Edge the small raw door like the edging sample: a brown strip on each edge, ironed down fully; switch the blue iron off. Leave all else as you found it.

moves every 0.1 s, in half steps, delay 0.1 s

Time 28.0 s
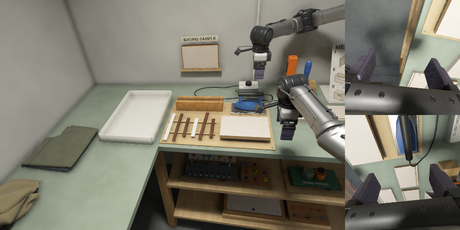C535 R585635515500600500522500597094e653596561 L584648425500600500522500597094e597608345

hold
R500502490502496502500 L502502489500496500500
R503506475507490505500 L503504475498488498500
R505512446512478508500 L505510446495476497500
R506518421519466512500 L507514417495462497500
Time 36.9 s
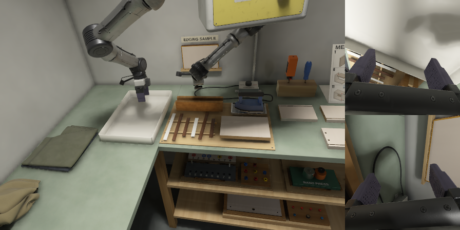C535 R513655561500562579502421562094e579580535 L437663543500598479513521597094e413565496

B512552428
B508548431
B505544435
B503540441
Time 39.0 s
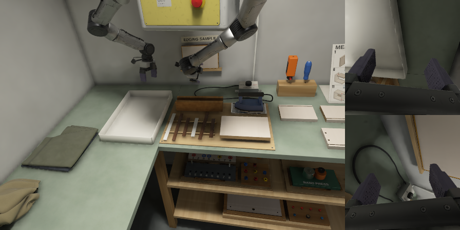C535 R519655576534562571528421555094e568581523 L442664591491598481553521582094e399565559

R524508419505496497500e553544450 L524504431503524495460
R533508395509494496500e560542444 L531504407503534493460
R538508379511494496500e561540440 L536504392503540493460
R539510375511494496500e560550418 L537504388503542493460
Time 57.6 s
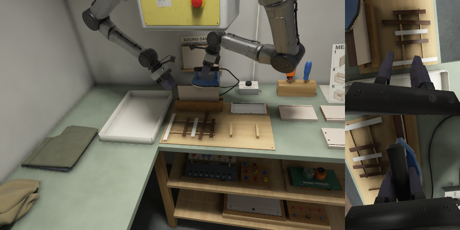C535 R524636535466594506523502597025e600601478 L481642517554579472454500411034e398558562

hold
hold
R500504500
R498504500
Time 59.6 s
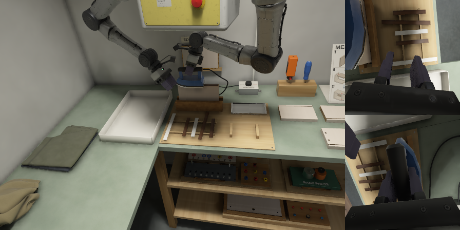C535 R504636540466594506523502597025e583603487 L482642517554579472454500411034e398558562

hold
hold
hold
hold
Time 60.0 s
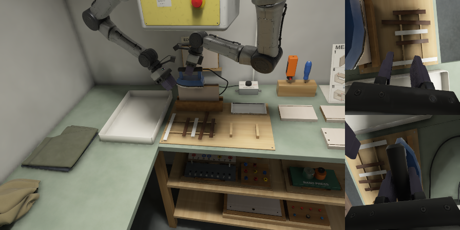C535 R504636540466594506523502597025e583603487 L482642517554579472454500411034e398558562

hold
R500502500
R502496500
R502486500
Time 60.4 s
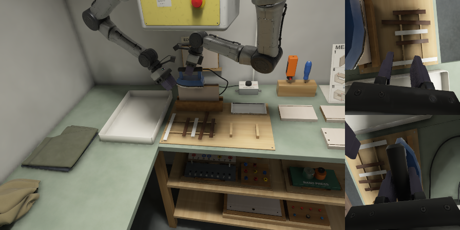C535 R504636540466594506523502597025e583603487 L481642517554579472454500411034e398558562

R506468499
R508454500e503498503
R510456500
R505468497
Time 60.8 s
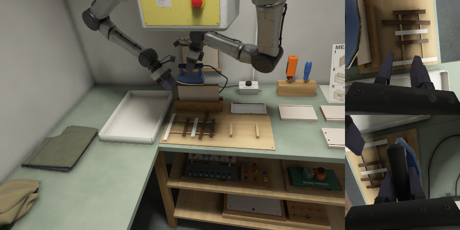C535 R505629539466594506523502597025e583603487 L482642517554579472454500411034e398558562

R504482499
hold
hold
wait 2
R518496496 L497512515497496495500
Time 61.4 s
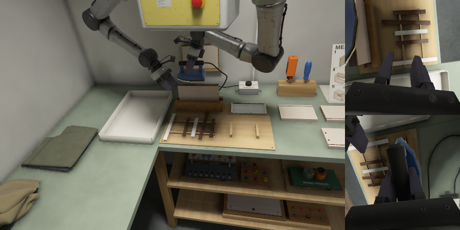C535 R506627539466594506523502597025e584603487 L481641517554579472454500411034e398558562

R539496492 L493526532495490487500
R572496485 L489546555493484477500
R596498480 L485560573489480470500
R615498475 L487564585487478466500
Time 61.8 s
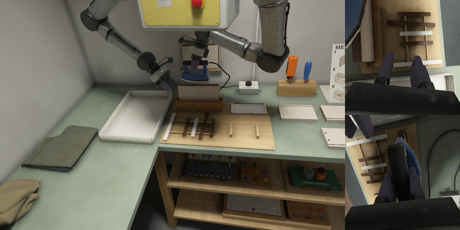C535 R516627537466594506523502597025e595601482 L480648525565571474461501408034e395559558

R621498474502500500500 L498554584487478468500
R621496474 L520540573490480473500
R621498472502500498500 L543528556493486479500
R621496474 L557526529497492488500
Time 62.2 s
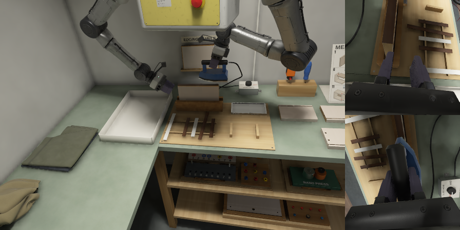C535 R540627531466594507523501597025e616594469 L481659541582553479475500403034e398568554

R621494474 L561528507499496496500
R621486472502500500500 L556530492
R617476473 L549526492
R611466476 L531520493
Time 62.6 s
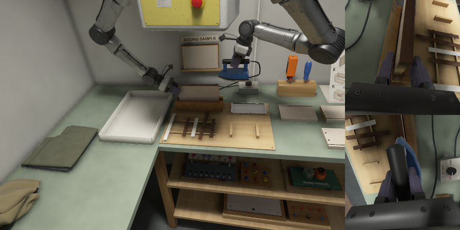C535 R565626525466594508523500597025e633582456 L493664542584550480477500403034e406576554

R604462478 L518512496
R578466483 L506504499
R553476489
R526488497
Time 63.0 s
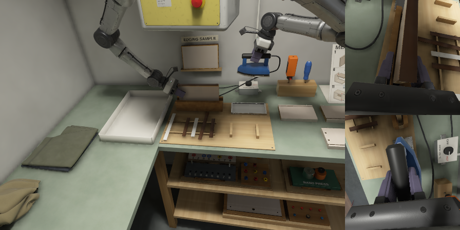C535 R584619521466594508523500597025e642569448 L496667541584550481478500403034e408578553

hold
R500496500
hold
L502500500500500498466
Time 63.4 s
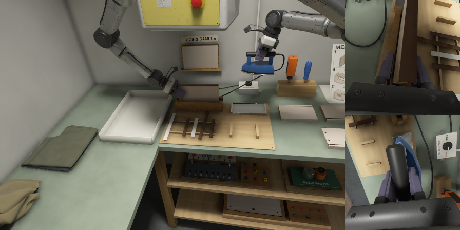C535 R586618521466594508523500597025e643569447 L496666542584550481478500403034e408578553

hold
L500500500500500500500
hold
L500500502
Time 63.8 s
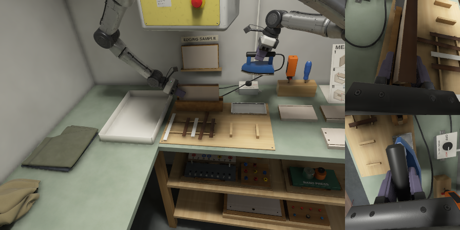C535 R586618521466594508523500597025e643569447 L496666542584550481478500403034e408578553

hold
hold
hold
hold
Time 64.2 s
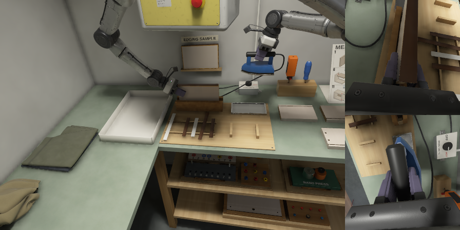C535 R586618521466594508523500597025e643569447 L496666542584550480478500403018e408578553

hold
hold
L504492499501500506500
L510482500503500512500
L516466499505500522500
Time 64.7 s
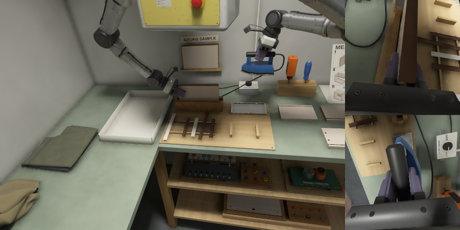C535 R586618521466594508523500597025e643569447 L497666541583552481478500403018e407577554

L522452497506500527500
L520446498509500533500
L514442499509500533500
L506446501508500535500
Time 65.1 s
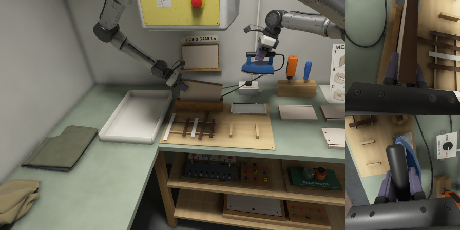C535 R586618521466594508523500597025e643569447 L500656541569570484478500403018e408570563

L502450500508500535500
L500454502508500535500
L498458500508500535500
L498460500508502535500
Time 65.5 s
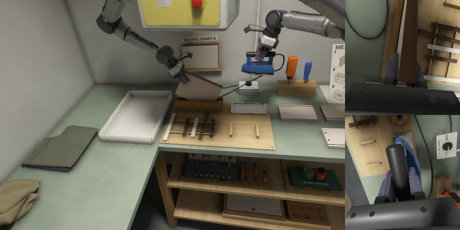C535 R586618521466594508523500597025e643569447 L500646541548587489478500402018e413564572

L500464500509502535500
L502470502509500535500
L504478501508500537500e561506528
L506484501508500537500e569508528
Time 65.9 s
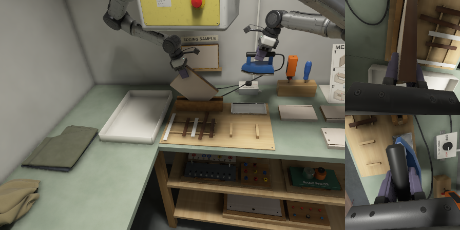C535 R586618521466594508523500597025e643569447 L500640541522597495478500403018e423564578

L508488500508500535500e574512521
L512496497508498535500e579518516
L516502497508500535500
L524508497509500535500
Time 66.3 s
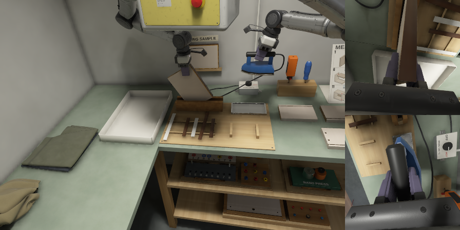C535 R586618521466594508523500597025e643569447 L501638540495600501478500403018e440567581

L532512495509500535500
L541516491508500535500
L549518490507500533500
L547518490508500529500
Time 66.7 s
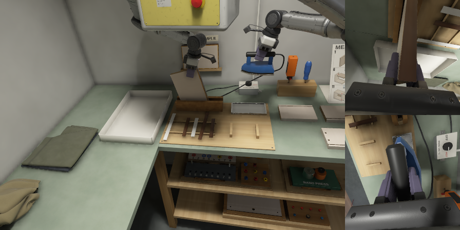C535 R586618521466594508523500597025e643569447 L507641539469595507477499403018e460574580

L541516491507500523500
L531512493504500518500
L523508495503500512500
L514504497502500508500
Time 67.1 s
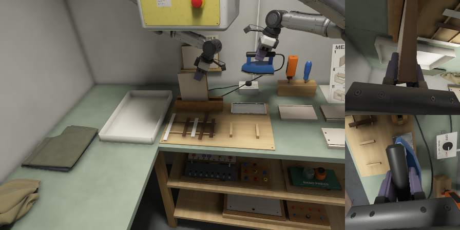C535 R586618521466594508523500597025e643569447 L515645537454588510477500403018e473577575

L508504498
L504500501501500504500
hold
hold
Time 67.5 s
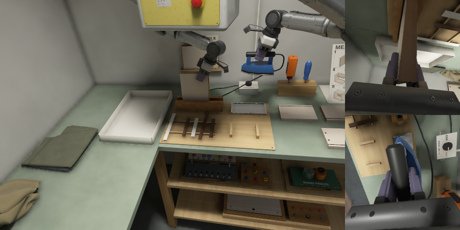C535 R586618521466594508523500597025e643569447 L517645537451587511477500403018e475578574

hold
L500504500500500500510
hold
L500504500
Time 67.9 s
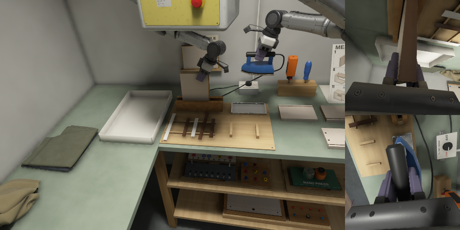C535 R586618521466594508523500597025e643569447 L517645537452587511477500403018e475578574

hold
hold
hold
L500496500
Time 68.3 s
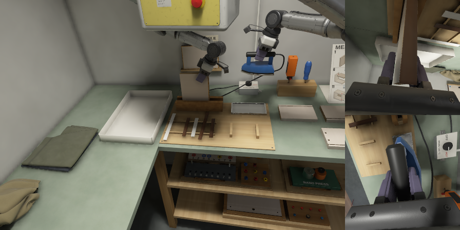C535 R586618521466594508523500597025e643569447 L517646537451587511477500403028e475578574

L500484500e504488507
L500468502e512472520
L502442502e519454533
L501424496502496500500e525440540
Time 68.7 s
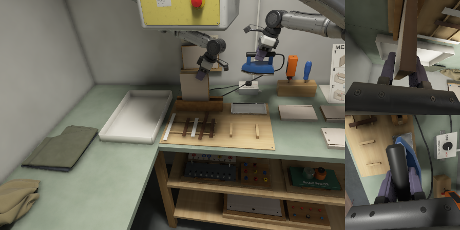C535 R586619521466594508523500597025e643569447 L517639537451587511477500403028e477573578

L492430481503486495500e517448533
L484452465506472491500e507464523
L473484442508456488500e486502503
L470506427511444483500
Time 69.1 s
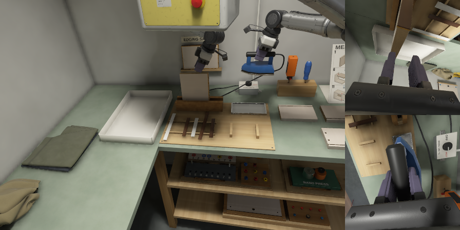C535 R586618521466594508523500597025e643569447 L514629530455589506496505400028e478566583

L466518417510440481500
L466524417512438479500
L467538423512436479500
L468556425512436481500
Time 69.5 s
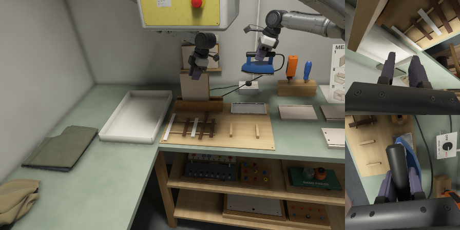C535 R586618521466594508523500597025e643569447 L507634514468595497540510409028e467578575

L467578431512438481500
L466598436512438479500
L467606440512438479500
L467608440512438479500
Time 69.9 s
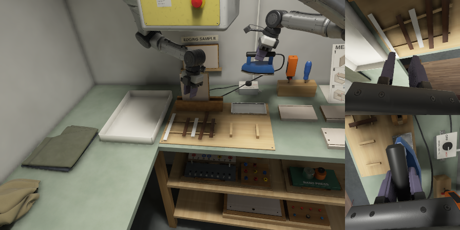C535 R586618521466594508523500597025e643569447 L500653500484598494577509437028e452592561

L469606443512440479500
L468600447512442481500
L475576460509456486500e457524432
L484550473506470491500e476514456
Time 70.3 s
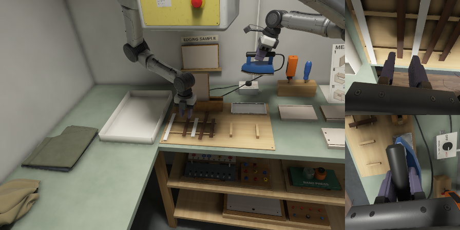C535 R586618521466594508523500597025e643569447 L493673489497600499596502472028e439600543

L496524491503486493500
L499510496
L500500502
hold
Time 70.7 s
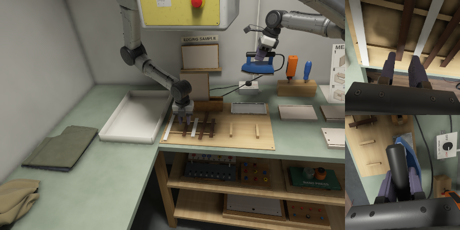C535 R586618521466594508523500597025e643569447 L492676487500600500597500478028e438601541

L500500500
L500510500
L498522500
L497538503
L496548501
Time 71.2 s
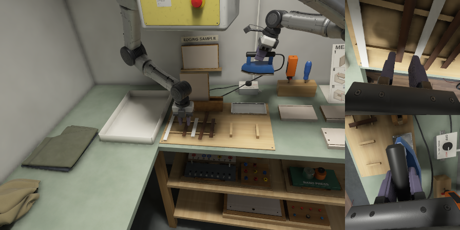C535 R586618521466594508523500597025e643569447 L492679487500600500597500478028e438601539

L498548500e514508489
L500538500
L500526502
L500514500
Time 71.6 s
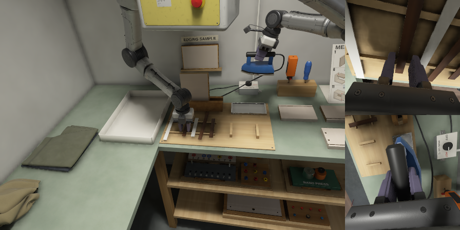C535 R586618521466594508523500597025e643569447 L492688488500600500597500478028e440602537

L502506500
hold
hold
L502504500502500500472
hold
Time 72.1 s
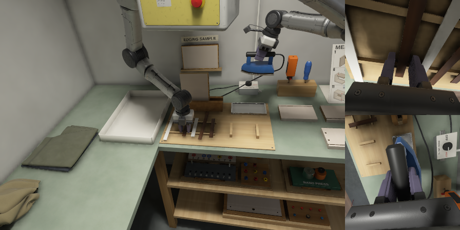C535 R586618521466594508523500597025e643569447 L491689487500600500597500478028e440603537

hold
hold
hold
hold
